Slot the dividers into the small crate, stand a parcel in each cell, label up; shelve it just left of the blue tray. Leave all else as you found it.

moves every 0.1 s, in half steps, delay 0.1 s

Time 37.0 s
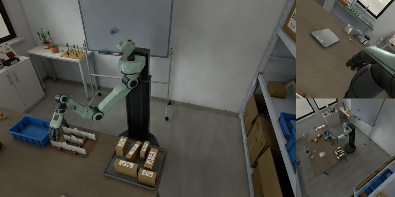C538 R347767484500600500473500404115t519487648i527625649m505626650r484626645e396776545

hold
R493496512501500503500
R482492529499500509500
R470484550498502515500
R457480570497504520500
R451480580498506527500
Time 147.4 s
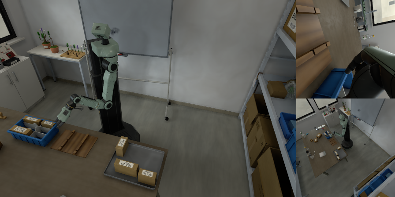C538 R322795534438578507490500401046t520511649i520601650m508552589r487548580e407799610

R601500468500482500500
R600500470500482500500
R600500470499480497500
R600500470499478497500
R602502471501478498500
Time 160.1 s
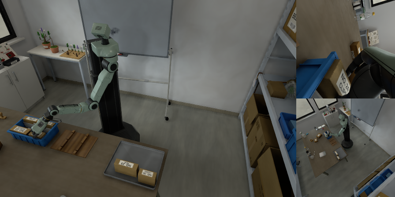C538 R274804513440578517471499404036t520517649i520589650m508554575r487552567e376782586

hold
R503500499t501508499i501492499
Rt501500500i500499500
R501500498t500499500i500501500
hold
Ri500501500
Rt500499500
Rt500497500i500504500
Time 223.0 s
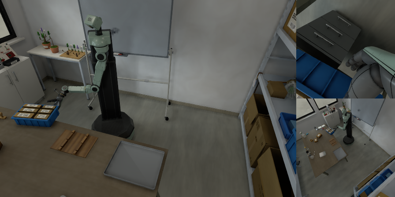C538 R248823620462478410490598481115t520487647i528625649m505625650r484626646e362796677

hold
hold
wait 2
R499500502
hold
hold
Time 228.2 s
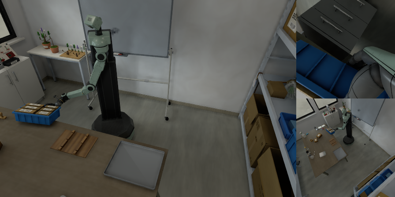C538 R243826612466452419482588455100t520497649i528616649m505616649r484614645e351792675

Rt499517502i499487502m500491501r500495501
hold
R501494498
hold
Rt499528501i500481502m501488500r501494501
Rt500539499i500475501m501485499r501493501
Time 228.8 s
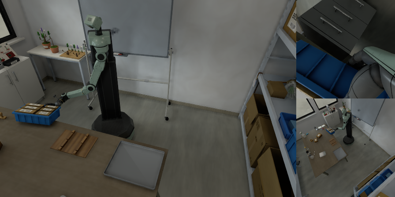C538 R243826612466453419482588456100t520497649i527616650m505616650r484615645e352792675

Rt500539499m501484500
Ri499474502
Rr500492501
hold
R499492497
R499484497496502502500
R501478498497502505500
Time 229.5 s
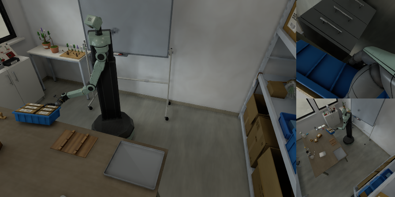C538 R243826612466453419482588456098t520499649i527617650m505617650r484615645e352793675

R501472498496500507500
R501468498493500507500
R501468498493500507500
R503472499493500507500t499535499r501492501
R503472499493500507500
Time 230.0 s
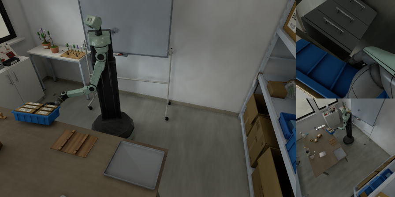C538 R243822612466455417480589460098t521501649i527618650m505618650r484616645e355794675

R503476499491500506500
R502478497
hold
R501488498488500504500
R503492499
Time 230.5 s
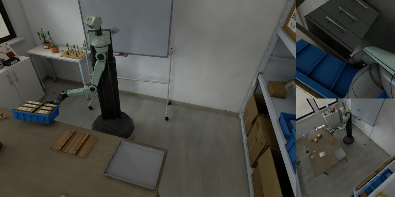C538 R243818612467455417478589460098t520501649i527618650m505618650r484617645e356794675

hold
R503490499490500505500
hold
R503490499488500504500t498535499i500471502m500481500
hold
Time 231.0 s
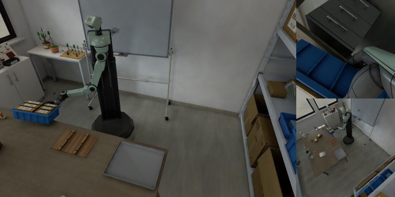C538 R244818612467453418477588459098t520501649i527618650m505618650r484617645e356794675

hold
R501490498491500504500
hold
hold
hold
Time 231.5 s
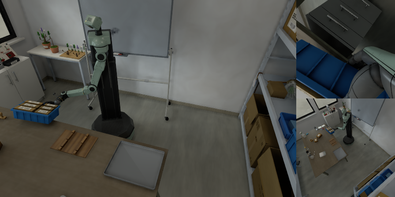C538 R243818612468452419476587457098t520501649i527618650m505618650r484617645e356794675

R504488500
R505486499
R505486499
hold
hold
R503486499
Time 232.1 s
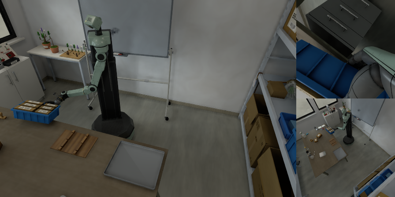C538 R244818612467452419477587457098t520501649i527618650m505618650r484617645e356794675

R503474499490500505500
R505458499
R511448497491500506500
R522444495490500508500
R536442491
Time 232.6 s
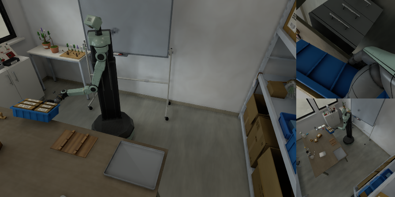C538 R245812612468451419475587458098t520501649i527618650m505618650r484617645e359795675

R545440488490498505500
R554440484
R555438482
R555438482490498505500
R552436480490496505500
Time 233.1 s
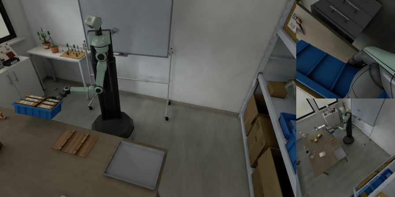C538 R257798608468451419474587457098t519501649i527618650m505618650r484617645e373799675

R550434479
R550434479
R550434479490496505500
R550434479
R549434481
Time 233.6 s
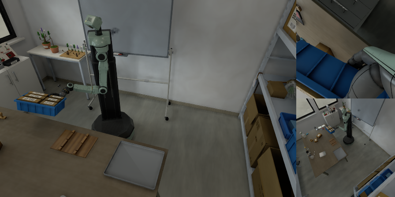C538 R272782603470451418475587457098t519501649i527618650m505618650r484617645e385801676

R550434484491496504500
R552434485
R551438486490496505500
R546444490490496505500
R539450493
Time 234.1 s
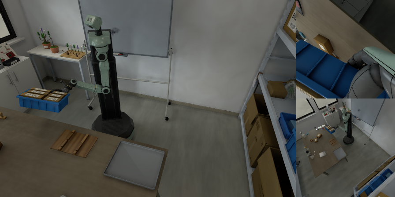C538 R284768599472451418476587457098t519501649i527618650m505618650r484617645e390801677

R529460494
R522470495491496504500t500534499i500471501
R512480496
hold
hold
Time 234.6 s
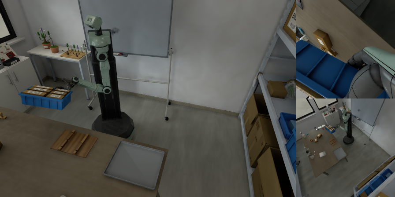C538 R292761597474451417477587456098t519501649i527618649m505618650r484617645e392801677

hold
R502490501
hold
hold
R502492501
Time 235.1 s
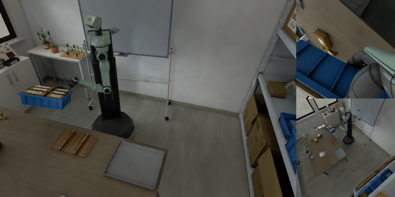C538 R291761598474451417476587456098t519501649i527618649m505618650r484617645e392801677

hold
hold
R501490498
hold
B501500502
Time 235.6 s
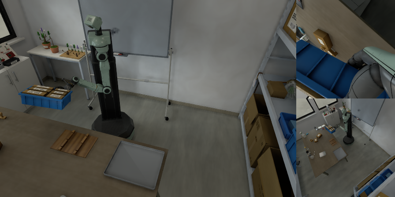C538 R291761598474451417476587456098t519501649i527618649m505618650r484617645e392801677

B504500509
Rt501533499i499470502r500491501 B509500519
B515500529
R506492494 B519501538
B523501546
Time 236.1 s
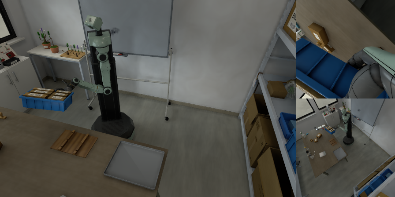C538 R299761587479451416480587454098t521501649i527619649m505618650r483617646e394801674

B526501551
R503490499 B528501556
B530502561
B532502563
B532502562
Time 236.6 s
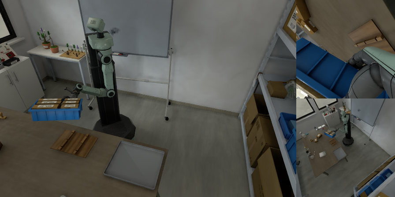C538 R329761556498451413490587451098t521502649i527619649m504618650r483617646e403801661

Rt498533499i500469502 B531502562
B530502560
R501490503490500501500 B528502555
B526501549
B522501543
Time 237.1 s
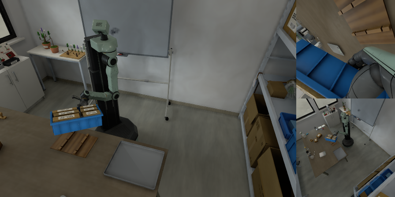C538 R368761530518451415501587450098t520501649i527619649m504618650r483617645e416801650

B518501536
R499490502491500499500t497533499r501491501 B514501528
B509500517
R498492503 B504500508
B503500504
